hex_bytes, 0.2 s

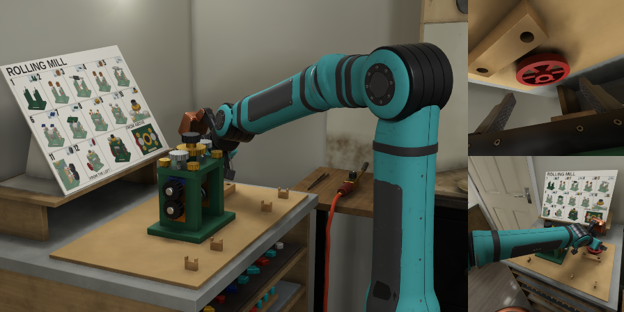R -98 518 1717, -46 70 54, -76 0 -65, 106. Camera 576, 0 27 96, 100 0 0

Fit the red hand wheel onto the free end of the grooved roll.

800800800800800800092
